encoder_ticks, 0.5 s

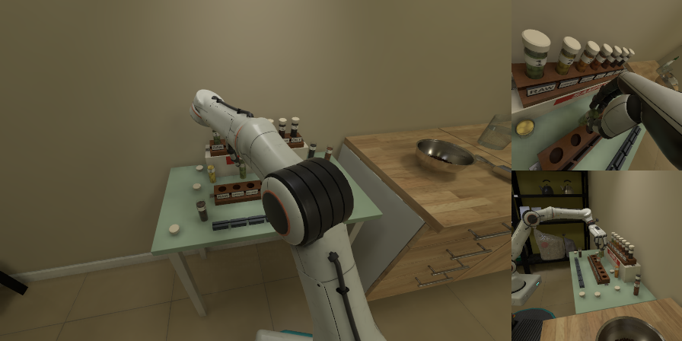R joints -37 29 67 -64 90 56, 675 310 145, 1 0 -100, 78 -62 0, 22, tips 21 45 176, 34 88 178, 9 88 177, -14 58 81, -31 59 73. Torso joints 355. Base. Head 7 38. Camera 27 169 614, 78 10 -62, 13 -99 0
1626,2382,2813,1322,3075,2683,22,21,45,176,34,88,178,9,88,177,-14,58,81,-31,59,73,355,0,0,2048,2133,2484

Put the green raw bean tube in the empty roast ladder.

1573,2281,2956,1410,2881,2631,7,23,66,169,32,76,174,9,79,174,-15,62,79,-30,59,73,355,0,0,2048,2133,2484
